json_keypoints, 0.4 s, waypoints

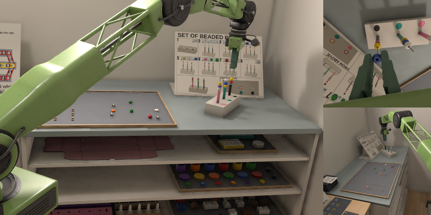R 1081 -340 164, 0 0 -100, -100 -5 0, 16. Base. Camera -543 -702 579, 86 36 -35, 41 -91 8
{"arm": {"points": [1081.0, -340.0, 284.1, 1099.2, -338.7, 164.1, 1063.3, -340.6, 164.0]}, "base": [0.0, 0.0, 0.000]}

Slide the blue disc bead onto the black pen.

{"arm": {"points": [1080.0, -340.3, 259.7, 1097.0, -339.0, 139.8, 1063.6, -340.8, 139.7]}, "base": [0.0, -0.1, 0.000]}
